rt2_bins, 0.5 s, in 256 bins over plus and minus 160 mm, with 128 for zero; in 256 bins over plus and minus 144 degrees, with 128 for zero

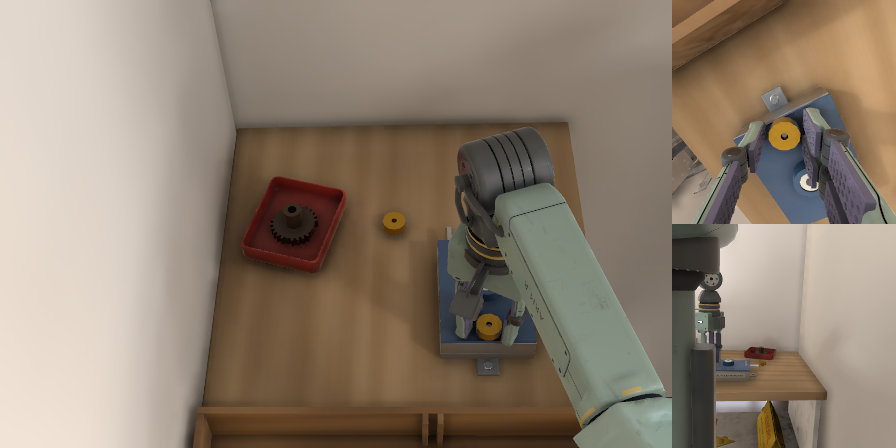R 600 -92 59, 0 0 -100, 88 -47 0, 34. Camera 691 514 992, 7 -62 -78, -100 -3 -6

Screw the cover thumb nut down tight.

0 128 128 128 128 128 148 254
